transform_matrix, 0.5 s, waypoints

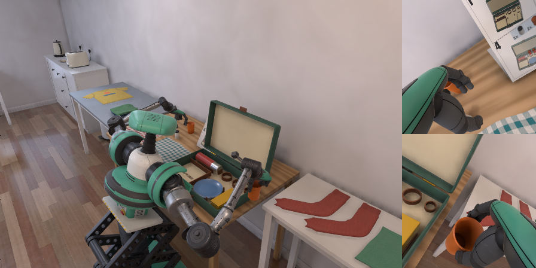R 419 -402 184, 1 18 -98, 100 1 1, 52, tips 15 13 124, 24 80 125, 7 79 125, -10 43 56, -22 42 51. L 590 407 144, 2 -8 -100, -100 1 -2, 51, tips 15 -14 124, 24 -80 125, 6 -80 125, -10 -40 66, -21 -39 59. Base. Camera -393 -1003 973, 56 68 -47, 77 -64 -1
right matrix: -0.008 1.000 0.009 0.419 0.984 0.007 0.178 -0.402 0.178 0.010 -0.984 0.184; gripper: 0.052; thumb: 0.015 0.013 0.124; index: 0.024 0.080 0.125; middle: 0.007 0.079 0.125; ring: -0.010 0.043 0.056; little: -0.022 0.042 0.051
left matrix: -0.010 -1.000 0.023 0.590 -0.996 0.008 -0.085 0.407 0.084 -0.024 -0.996 0.144; gripper: 0.051; thumb: 0.015 -0.014 0.124; index: 0.024 -0.080 0.125; middle: 0.006 -0.080 0.125; ring: -0.010 -0.040 0.066; little: -0.021 -0.039 0.059
base: 0.000 0.000 0.000

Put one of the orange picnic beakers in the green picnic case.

right matrix: -0.008 1.000 0.008 0.419 0.984 0.007 0.177 -0.402 0.177 0.010 -0.984 0.184; gripper: 0.036; thumb: 0.016 0.033 0.121; index: 0.022 0.070 0.124; middle: 0.007 0.069 0.123; little: -0.021 0.042 0.051
left matrix: -0.020 -1.000 0.003 0.610 -0.984 0.019 -0.178 0.495 0.178 -0.006 -0.984 0.133; gripper: 0.052; ring: -0.010 -0.041 0.065; little: -0.021 -0.040 0.059
